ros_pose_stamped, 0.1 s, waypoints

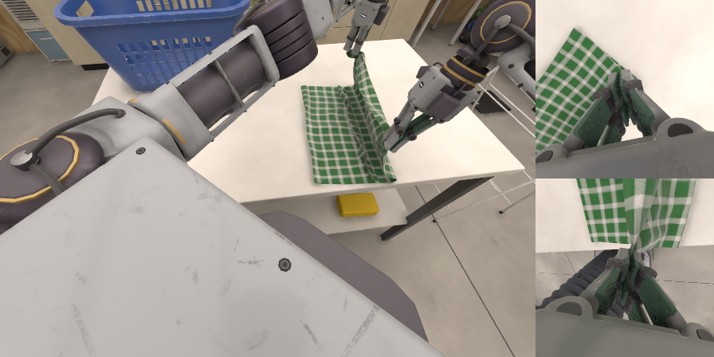R 524 18 163, -28 19 -94, 29 -92 -27, 2. L 837 270 170, 17 15 -97, 98 5 18, 2. Camera 83 41 530, 42 33 -85, 61 -79 0
right_pose: {position: {x: 0.5239, y: 0.0179, z: 0.1630}, orientation: {x: -0.972, y: -0.164, z: 0.123, w: 0.117}}
right_gripper: {position: 0.0023}
left_pose: {position: {x: 0.8374, y: 0.2699, z: 0.1697}, orientation: {x: 0.678, y: 0.726, z: 0.115, w: 0.012}}
left_gripper: {position: 0.0018}

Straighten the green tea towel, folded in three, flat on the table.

right_pose: {position: {x: 0.5019, y: 0.0477, z: 0.1435}, orientation: {x: -0.978, y: -0.161, z: 0.115, w: 0.073}}
right_gripper: {position: 0.0010}
left_pose: {position: {x: 0.8132, y: 0.3003, z: 0.1461}, orientation: {x: 0.677, y: 0.728, z: 0.109, w: 0.002}}
left_gripper: {position: 0.0000}
